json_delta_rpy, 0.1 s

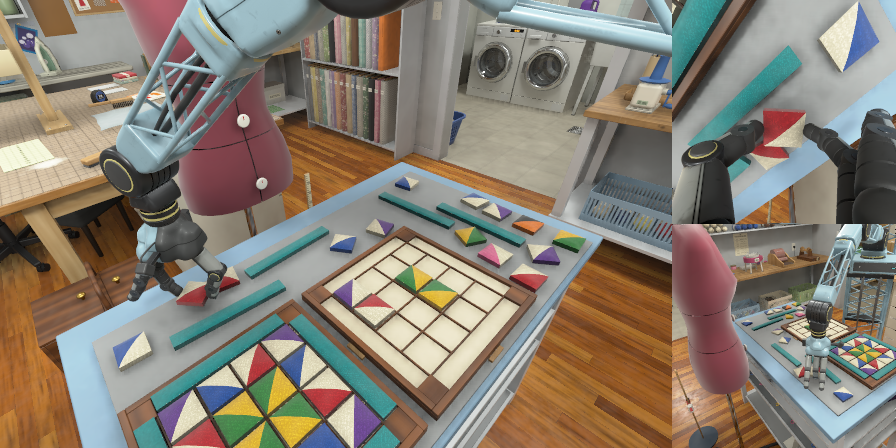R 923 -160 66, 0 0 -100, 99 12 0, 52, tips 0 -39 176, 30 112 168, 0 36 178, -30 115 165. Base. Camera 499 240 563, 22 -78 -58, -97 -24 -5

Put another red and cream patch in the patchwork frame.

{"arm": {"position": {"x": -20.1, "y": -9.8, "z": 4.3}, "rotation": {"roll": -0.1, "pitch": -0.1, "yaw": 2.4}, "grip": 0.25}}
